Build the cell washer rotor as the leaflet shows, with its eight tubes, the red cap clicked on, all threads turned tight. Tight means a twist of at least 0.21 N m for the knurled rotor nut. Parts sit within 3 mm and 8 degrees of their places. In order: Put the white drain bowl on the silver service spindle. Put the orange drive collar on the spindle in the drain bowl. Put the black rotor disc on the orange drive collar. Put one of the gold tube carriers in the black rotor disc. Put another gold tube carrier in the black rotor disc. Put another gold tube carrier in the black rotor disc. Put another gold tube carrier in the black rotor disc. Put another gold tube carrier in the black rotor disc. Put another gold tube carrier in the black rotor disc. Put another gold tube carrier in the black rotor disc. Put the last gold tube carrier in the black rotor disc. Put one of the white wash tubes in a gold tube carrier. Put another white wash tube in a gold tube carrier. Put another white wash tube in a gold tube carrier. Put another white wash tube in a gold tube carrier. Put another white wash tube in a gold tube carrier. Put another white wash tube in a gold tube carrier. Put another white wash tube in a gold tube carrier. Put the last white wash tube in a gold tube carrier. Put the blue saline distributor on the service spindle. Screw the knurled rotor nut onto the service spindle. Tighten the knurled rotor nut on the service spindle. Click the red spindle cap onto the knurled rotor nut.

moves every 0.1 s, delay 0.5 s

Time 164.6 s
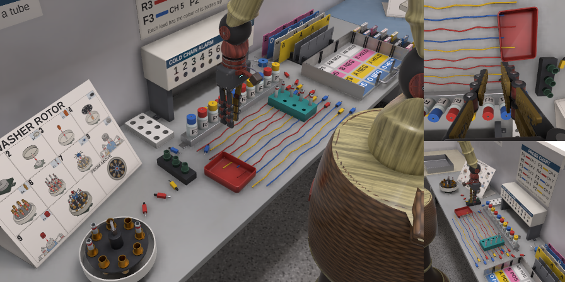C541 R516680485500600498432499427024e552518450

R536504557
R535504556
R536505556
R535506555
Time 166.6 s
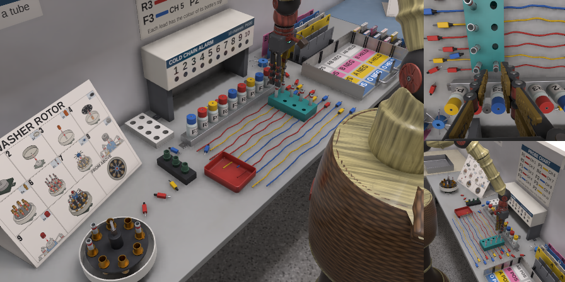C541 R558691553501600500432501427024e577539489

R502514497
R502519496
R500515498500500500476
R500509498
hold
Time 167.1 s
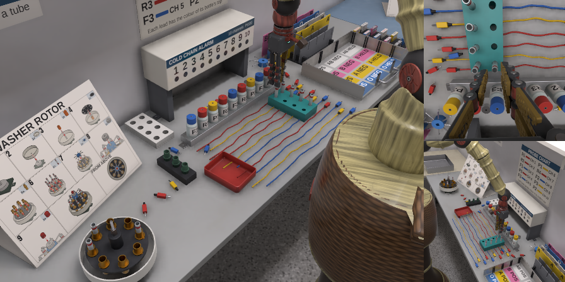C541 R557691552501600500432501427024e576539489

hold
hold
hold
hold
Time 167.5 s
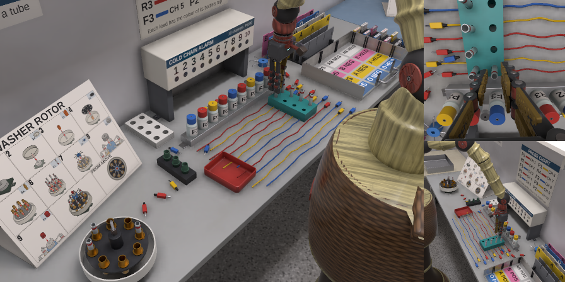C541 R557698552501600499432500427024e576544491

hold
hold
hold
R501496499
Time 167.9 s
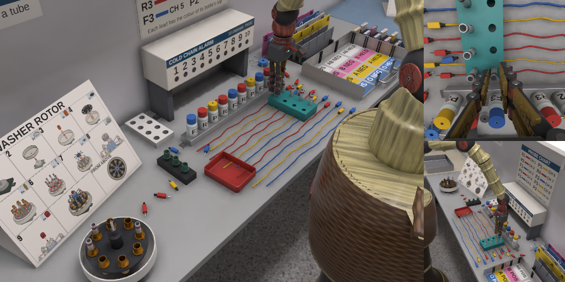C541 R557699551501600500432501427014e576545492

R501485499
R500473498
R496463491
R491461482
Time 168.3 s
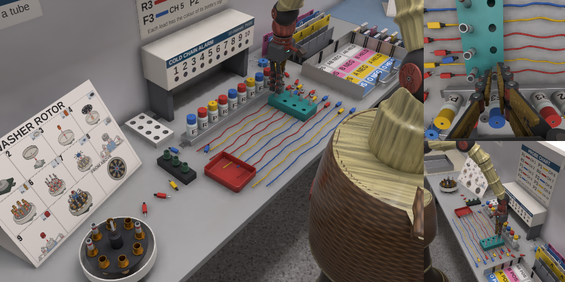C541 R557699552501600500432501427009e576545492

R482464467
R474469455
R469475447
R468478445
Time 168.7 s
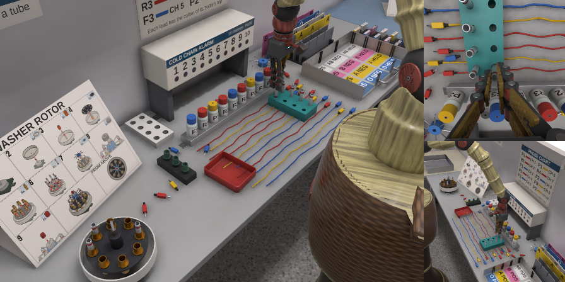C541 R557694552501600500432501427009e576541490

R468483444499500501500
R468485444
R468486443
R467487443
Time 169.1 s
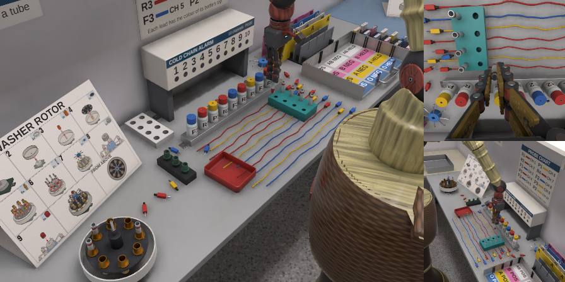C541 R551680540501600501432501427009e574528478

R467489442
R467490442
R467491442
R466491442
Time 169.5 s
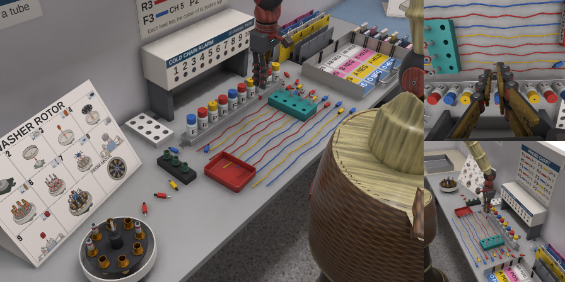C541 R539673520501600501432502427009e568518463

R467492442
R467493442
R467494442498500501500
R466494443
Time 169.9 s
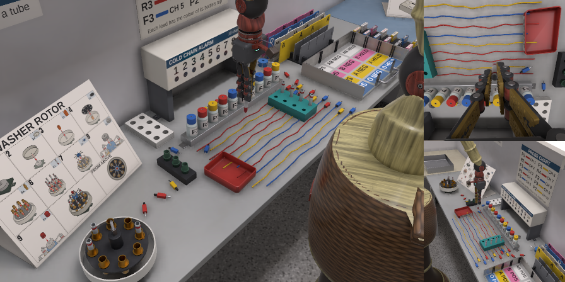C541 R524668494502600501432502427009e562511449

R466494443
R467495442
R467497442
R467497443
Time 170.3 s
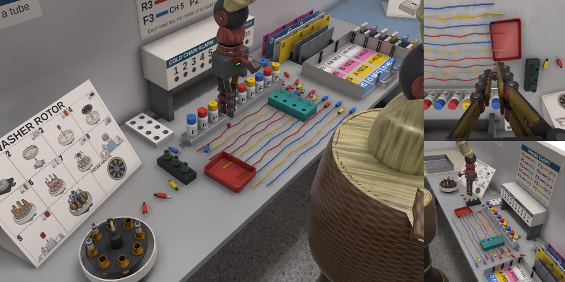C541 R510665471502600501432502427009e557508436

R466497443
R467498443
R467500443
R467500443
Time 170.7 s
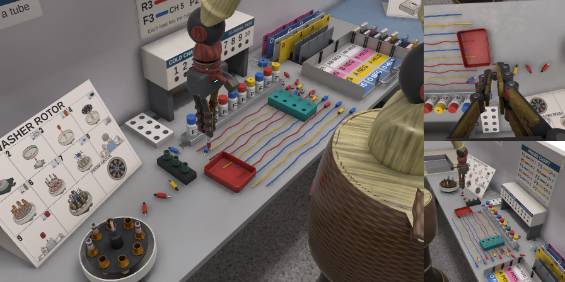C541 R496663447502600501432502427009e551507424

R467502443
R467503444
R469506446
R471508450
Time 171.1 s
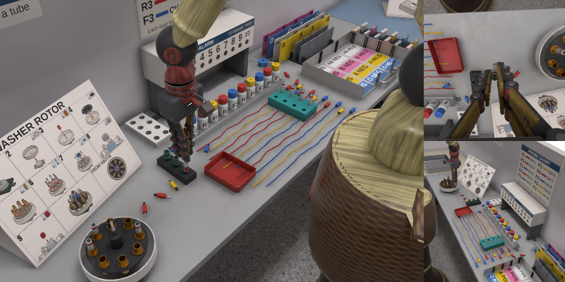C541 R482662423502600501432502427009e544509413

R478511461
R484511473
R491510484
R495509492
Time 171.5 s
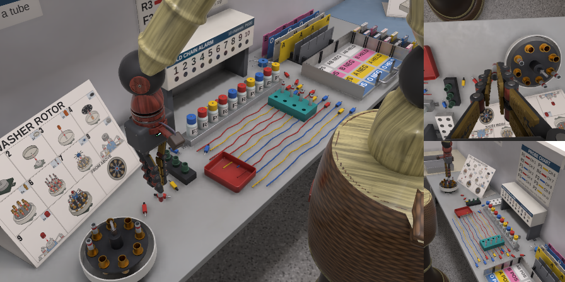C541 R469663400502600501432502427009e536514402

R499507497499500501500
R501504500
R501501500
hold
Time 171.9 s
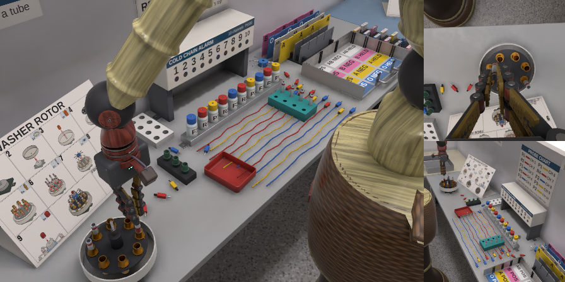C541 R459668383502600501432502427009e529521393

hold
hold
hold
hold
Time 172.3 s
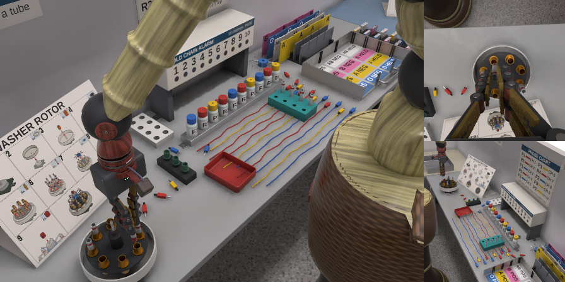C541 R457671381501600500432501427009e526523392

R502497502
hold
R502498502
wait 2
R503505500
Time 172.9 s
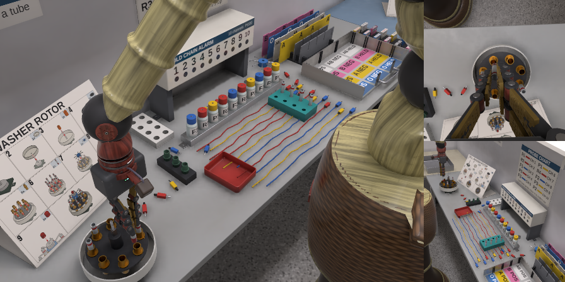C541 R457672381501600500432501427009e526524392

R504513500
R503516500
R501515500
R501519500
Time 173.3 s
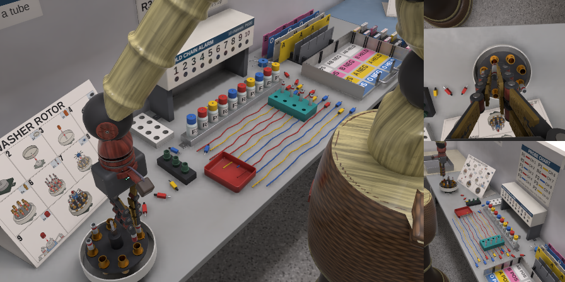C541 R457672381501600500432501427009e526523392

R502524500
R502522500
R501516500500500501510
R501507500500500501509
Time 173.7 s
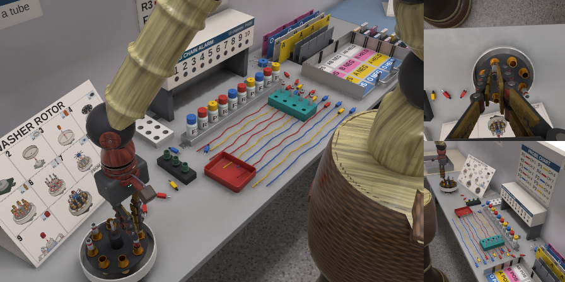C541 R458677381501600500432501427009e524526392

R501501500
hold
hold
hold
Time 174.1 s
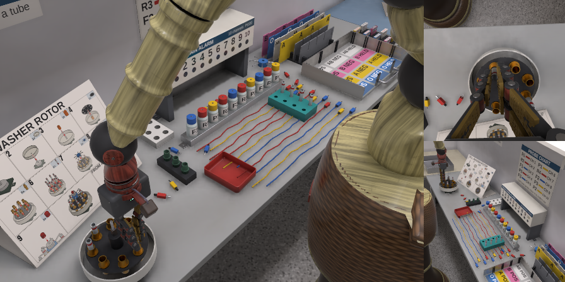C541 R458686381502600500432501427009e520532391

R501496501
R502485502
R506474506500500500506
R517472519
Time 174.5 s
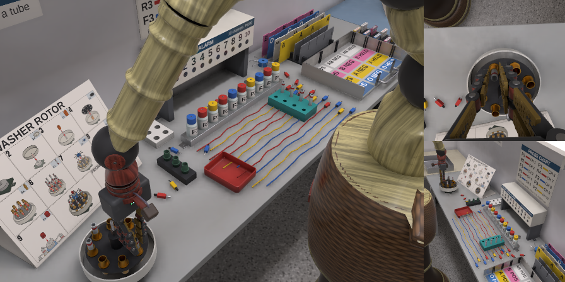C541 R458688381501600500432501427018e519534391

R530479535
R539486547
R542491552
R543495552
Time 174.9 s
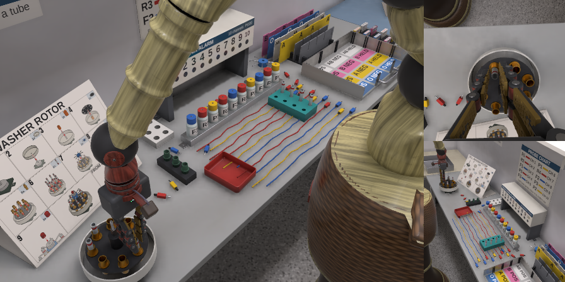C541 R458685381501600500432501427018e520532391

R544497552
R544498552
R545499553
R544499553
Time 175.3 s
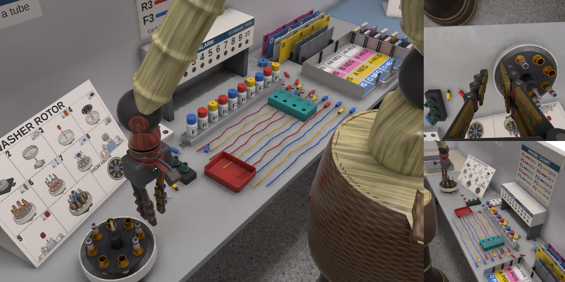C541 R470677396500600500432500427024e529522398

R544500553
R544500553
R544501554
R545501554
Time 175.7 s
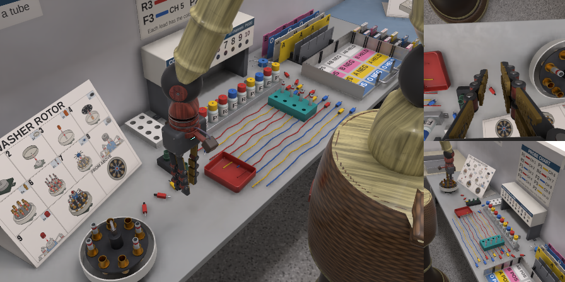C541 R487676417500600499432499427024e538516410

R544501553
R544502553
R544502554
R545502554
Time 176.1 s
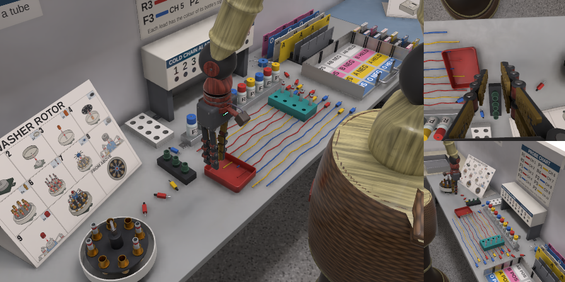C541 R505677439500600499432499427024e547513423

R545502553
R544503553
R544504553502500498500
R544504553
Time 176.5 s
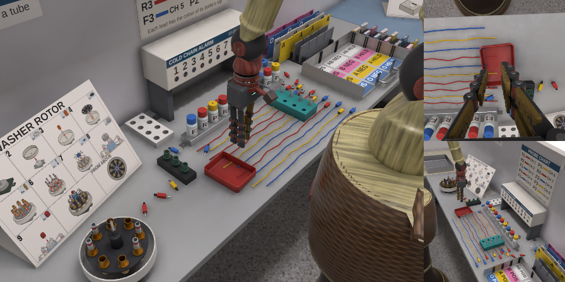C541 R523678461500600498432499427024e556512436

R544504552
R544504553
R544504553
R544505552
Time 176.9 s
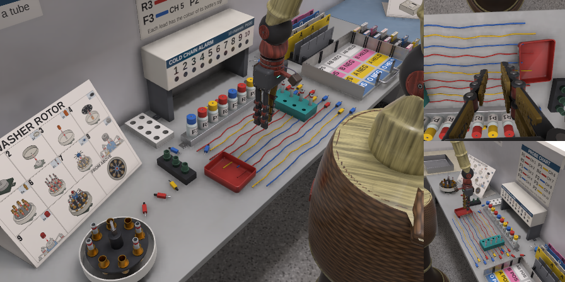C541 R540679482499600498432498427024e565513449

R543505552
R543506552
R542507551
R538510544
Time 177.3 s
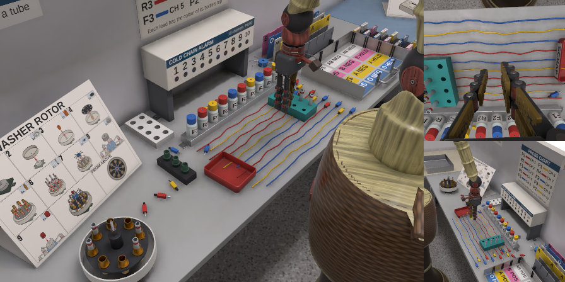C541 R558681504500600499432499427024e575517462

R531511536
R519511521
R508510509
hold
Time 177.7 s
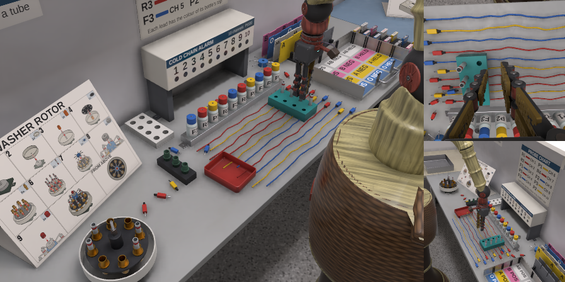C541 R573684523500600499432499427024e586523474

R500501499
hold
hold
hold
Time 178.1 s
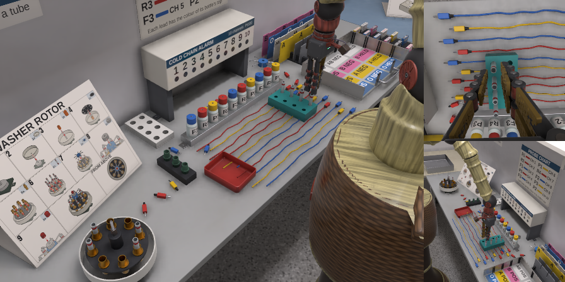C541 R586689539500600499432499427024e593531483

hold
R499499498
hold
hold
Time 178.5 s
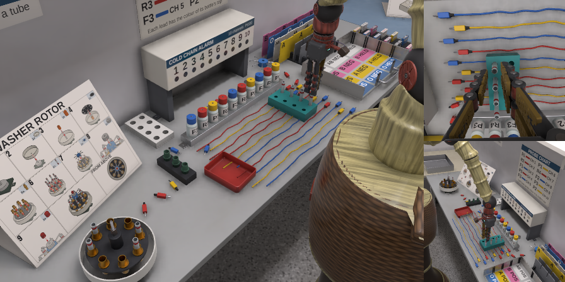C541 R586690539501600500432500427024e593532484

R501498498
hold
R501499499
R501506499
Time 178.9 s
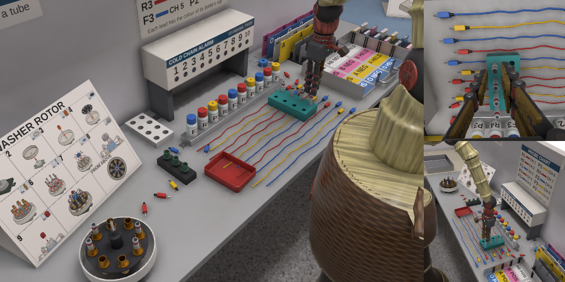C541 R586691539501600500432500427024e593532484

R500514499
R500518499
R500516500500500500476
R501509499
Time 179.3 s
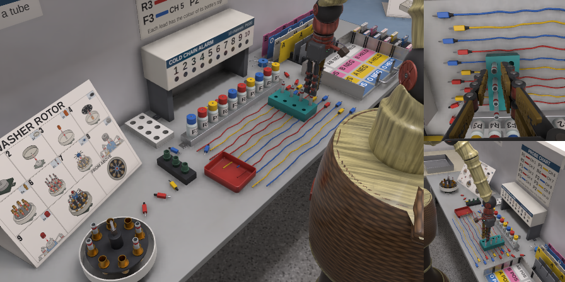C541 R586691539501600500432500427024e593532484

R501502498501500500500
hold
hold
hold
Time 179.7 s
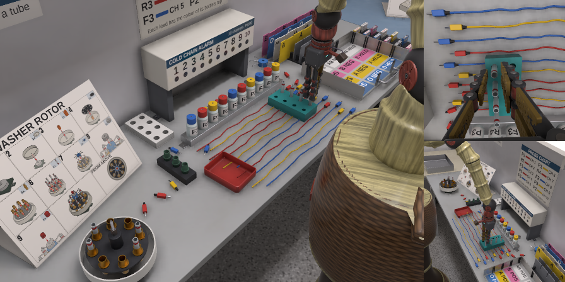C541 R586697539501600499432500427024e592536487

hold
hold
hold
hold
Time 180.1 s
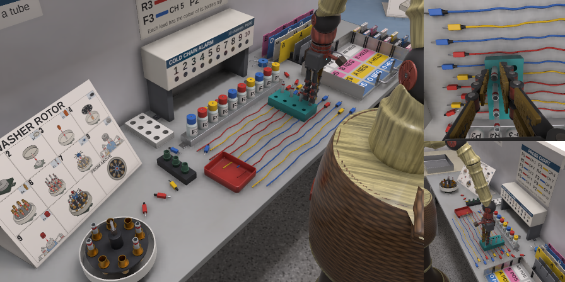C541 R586699539501600500432501427017e592538488

R500496498
R500485498
R500473498
R496464492
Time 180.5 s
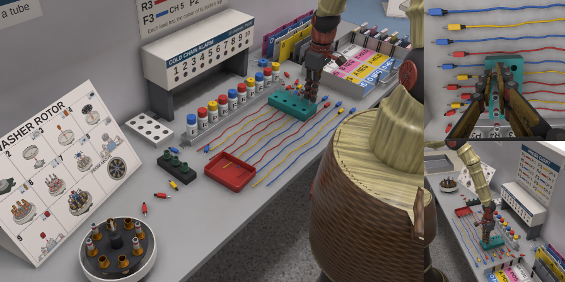C541 R586699539501600500432500427009e592538488

R490462483
R479465469
R470470457
R464477449
